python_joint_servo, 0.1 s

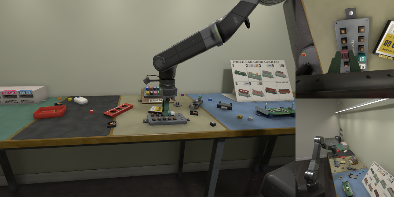R joints -42 41 77 0 62 -32, 504 314 57, 0 0 -100, 96 -28 0, 18. Torso joints 354. Base. Camera -33 616 323, 88 -35 -31, -37 -93 1
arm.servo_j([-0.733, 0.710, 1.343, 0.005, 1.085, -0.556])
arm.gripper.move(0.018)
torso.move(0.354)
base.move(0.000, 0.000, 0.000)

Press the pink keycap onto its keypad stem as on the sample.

arm.servo_j([-0.733, 0.719, 1.343, 0.005, 1.075, -0.555])
arm.gripper.move(0.012)
